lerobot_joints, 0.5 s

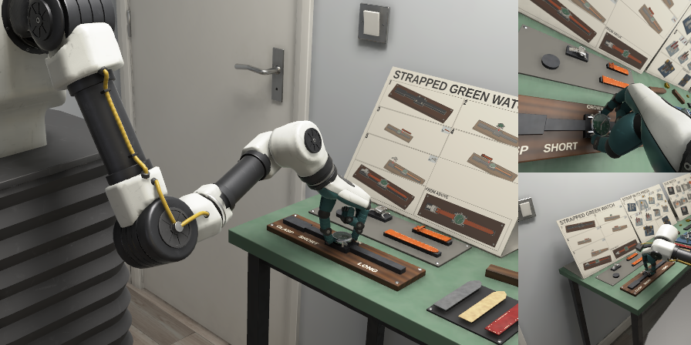R joints -4 28 109 4 -75 41, 420 -405 34, 0 0 -100, 85 -53 0, 22, tips 15 20 124, 16 69 125, 7 45 63, -10 43 56, -22 42 51. Torso joints 415. Base. Camera -595 -1066 631, 71 61 -37, 66 -75 2
{"j1.pos": -3.7, "j2.pos": 28.0, "j3.pos": 109.3, "j4.pos": 4.4, "j5.pos": -74.8, "j6.pos": 41.4, "grip.pos": 23, "thumb_x.pos": 15.0, "thumb_y.pos": 19.9, "thumb_z.pos": 124.0, "index_x.pos": 15.7, "index_y.pos": 69.5, "index_z.pos": 125.3, "middle_x.pos": 6.5, "middle_y.pos": 45.2, "middle_z.pos": 62.6, "ring_x.pos": -10.0, "ring_y.pos": 43.0, "ring_z.pos": 56.0, "little_x.pos": -22.0, "little_y.pos": 42.0, "little_z.pos": 50.6, "t1.pos": 415.0, "forward.pos": 0.0, "left.pos": 0.0, "turn_left.pos": 0.0}

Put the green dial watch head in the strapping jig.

{"j1.pos": -3.7, "j2.pos": 28.0, "j3.pos": 109.3, "j4.pos": 4.4, "j5.pos": -74.8, "j6.pos": 41.4, "grip.pos": 35, "thumb_x.pos": 14.9, "thumb_y.pos": 13.1, "thumb_z.pos": 124.0, "index_x.pos": 15.2, "index_y.pos": 80.5, "index_z.pos": 125.4, "middle_x.pos": 6.5, "middle_y.pos": 44.5, "middle_z.pos": 69.2, "ring_x.pos": -10.0, "ring_y.pos": 41.5, "ring_z.pos": 61.8, "little_x.pos": -21.6, "little_y.pos": 39.9, "little_z.pos": 55.2, "t1.pos": 415.0, "forward.pos": 0.0, "left.pos": -0.2, "turn_left.pos": 0.0}
